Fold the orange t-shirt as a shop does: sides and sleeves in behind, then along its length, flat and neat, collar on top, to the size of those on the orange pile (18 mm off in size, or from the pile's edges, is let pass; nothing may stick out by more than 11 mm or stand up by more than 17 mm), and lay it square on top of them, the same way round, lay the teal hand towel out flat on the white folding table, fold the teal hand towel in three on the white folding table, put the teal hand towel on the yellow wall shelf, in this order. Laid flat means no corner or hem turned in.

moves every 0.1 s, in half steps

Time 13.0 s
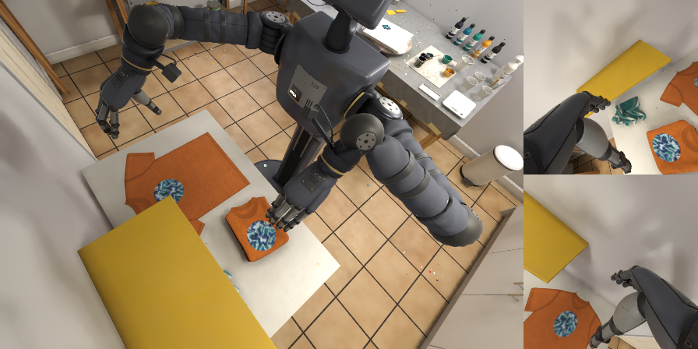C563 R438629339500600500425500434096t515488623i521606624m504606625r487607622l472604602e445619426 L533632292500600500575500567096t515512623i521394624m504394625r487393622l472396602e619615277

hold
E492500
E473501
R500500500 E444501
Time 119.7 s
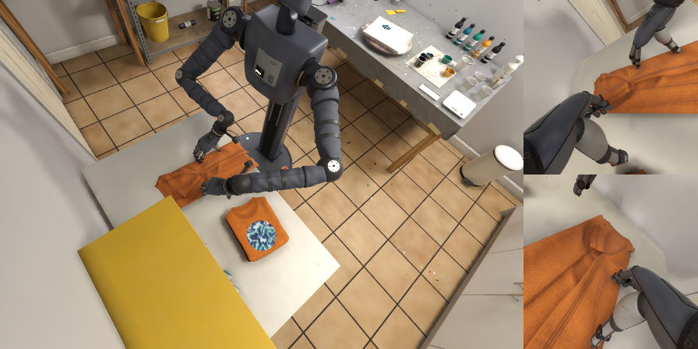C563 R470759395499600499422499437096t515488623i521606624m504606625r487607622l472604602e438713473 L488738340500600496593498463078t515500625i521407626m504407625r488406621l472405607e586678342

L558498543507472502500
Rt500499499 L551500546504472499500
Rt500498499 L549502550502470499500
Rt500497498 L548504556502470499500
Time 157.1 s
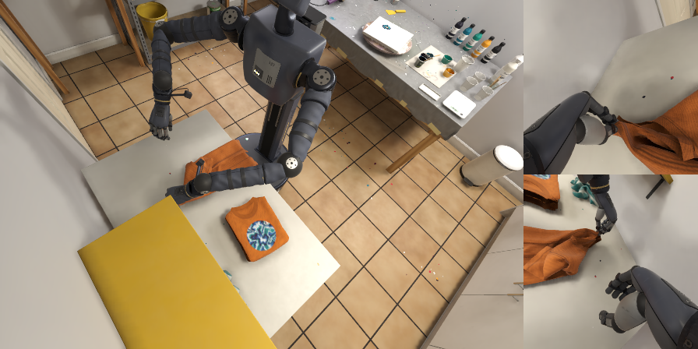C563 R427728402500600500485500401032t515523624i521570626m504570626r487570622l472573609e415683505 L445745330492600495599508506000t515454623i523446627m508447627r488453622l472451609e550687348

hold
hold
hold
hold
R506500498500502500500t500502500i500498500m500498500r500498500l500498500 L500500500
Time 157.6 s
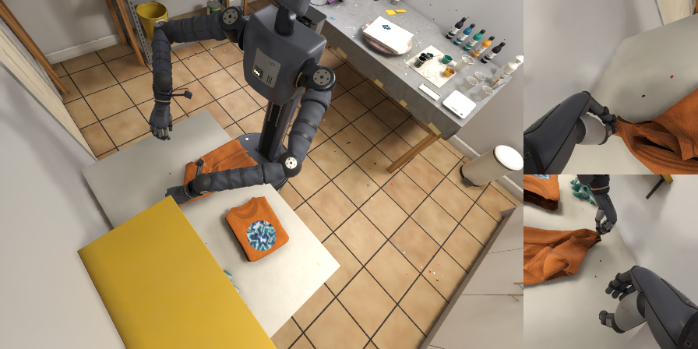C563 R427728401500600500485500401032t515523624i521570626m504570626r487570622l472573609e415683505 L445745330493600495600507506000t515454623i523446627m508447627r488453622l472451609e550687348

R513500497500506500500t501505499i500496499m500498499 L499502498
R524502495500514500500t500502500i500498500m500499500 L497506500502504499500
R535504491500520500500 L497508500504506499500
R543504489500524500500 L497512500503506497500
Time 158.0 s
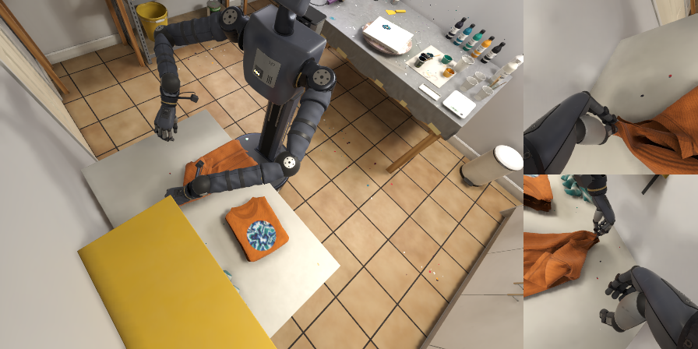C563 R433728400500600500474500404027t515526624i521567626m504568625r487568622l472571609e415686502 L445747330494600497600507503000t514454623i523447627m508447627r488453622l472451609e548687349

R545506487500528500500 L499514498502506499500
R546508486500530500500 L499512498502506499500
R545508487500530500500e512524450 L497512497503506497500
R543508489500530500500e513522448 L496510498503508497500
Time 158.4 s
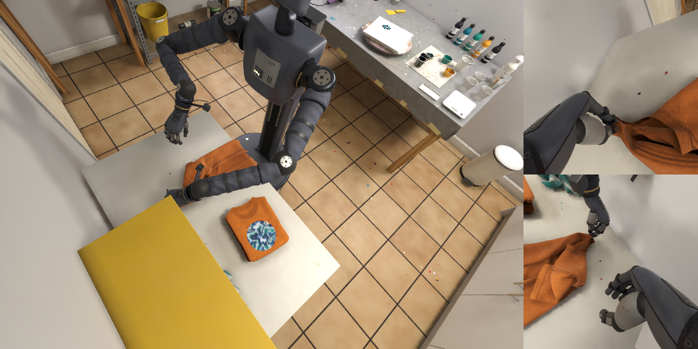C563 R443730397500600500453500412027t515526624i521567626m504568626r487568622l472571609e417691492 L444750330495600499600505498000t514454623i523447626m508447628r488453622l472451609e545688351

R542508487500530500500 L496510498503508497500
R539510487500530500500 L497510500502506499500
R538510488501530502500 L500510500502506499500
R538512488501530502500 L500510497500506497500
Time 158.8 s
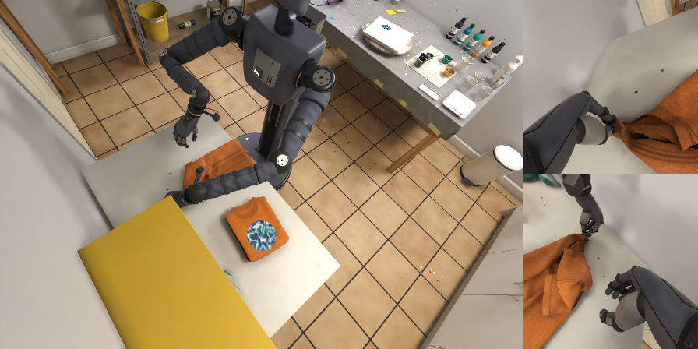C563 R451732394500600500434499425027t515526624i521567626m504568626r487568622l472571609e422697481 L444752329497600500600503493000t514454623i523448626m509446628r488453622l472451609e542689353

R536514487500530500500 L499510498
R533516490500530500500 L497510500499504498500
R533516490500528500500 L497510500499504498500
R532518488500528500500 L498510501500504497500
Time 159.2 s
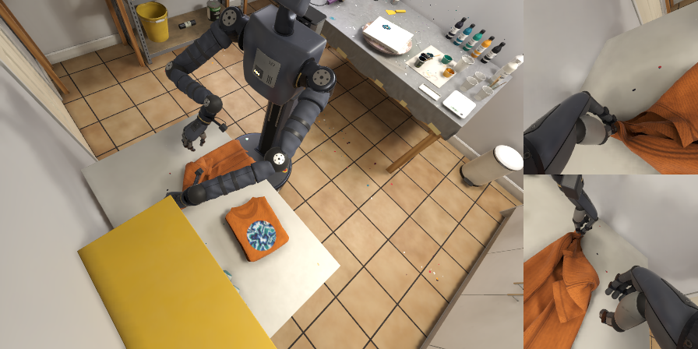C563 R459735392500600499419499442027t515526624i521567626m504568626r487568622l472571609e429704470 L443754329498600500600502490000t514454623i523448626m509446628r488453622l472451609e539690354

R532520488500530500500e536520456 L498510501502504499500
R531522489502530499500 L499508498500504500500
R528522489502528499500 L499508498499504498500
R523520490500526500500e522498462 L500508500499504498500
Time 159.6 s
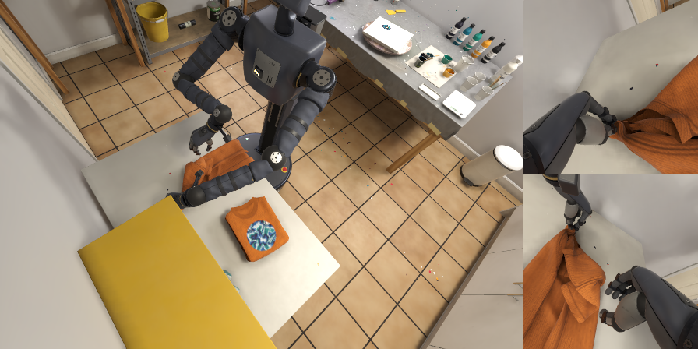C563 R465740389500600500409500459027t515526624i521567626m504568626r487568622l472571609e437709461 L443756329499600500599501487000t514454623i523448626m509446628r488453622l472451609e537690356

R519518491501522502500e499466456 L500506500499504498500
R510512494501516502500e493464464
R506508498500510500500e496478480
Re499490493 L500500500
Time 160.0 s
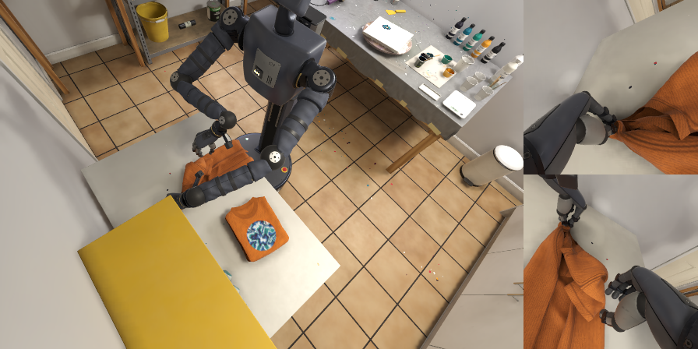C563 R467743388500600500404500471027t515526624i521567626m504568626r487568622l472571609e437703454 L443757329500600500599500486000t514454623i523448626m509446628r488453622l472451609e536690357

hold
hold
R500500500
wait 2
R502500499
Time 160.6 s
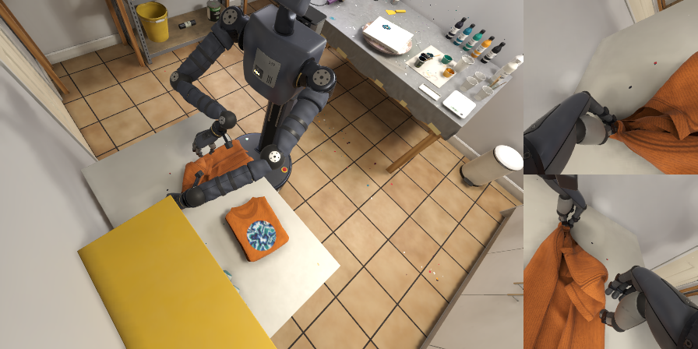C563 R467743388500600500404500471027t515526624i521567626m504568626r487568622l472571609e437702454 L443757329500600500599500486000t514454623i523448626m509446628r488453622l472451609e535690357

hold
R503500500
hold
R500500500
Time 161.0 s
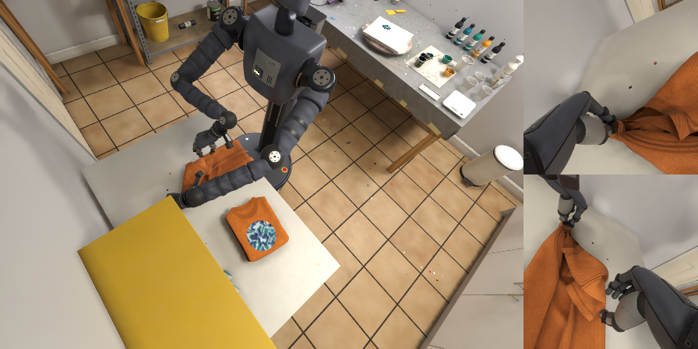C563 R468743388500600500404500471027t515526624i521567626m504568626r487568622l472571609e437703454 L443757329500600500599500486000t514454623i523448626m509446628r488453622l472451609e535690357

hold
R500502500t500502500i500498500m500499500r500498500l500498500
R502504499t501508498i500495499m500497499
R504510499500498500500t500503499i500498499m500498499r500499500
R507516499500496500500t500499500i500501500m500499500
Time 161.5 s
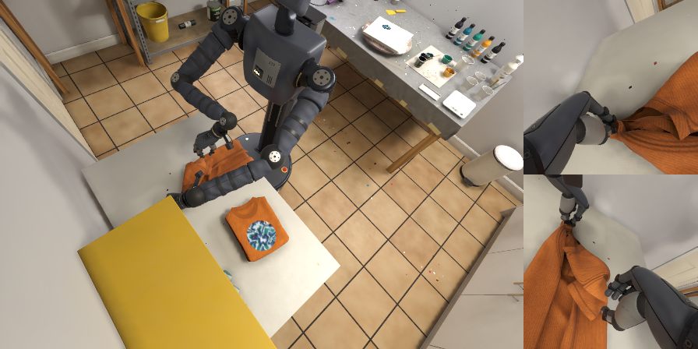C563 R468744388500600500405500470020t516530623i521564625m504566625r487567622l472569609e438703454 L443757329500600500599500486000t514454623i523448626m509446628r488453622l472451609e535690357

R509520498498494501500
R507524496498492501500
R506528498500492503500t500499501
R504530499500492503500
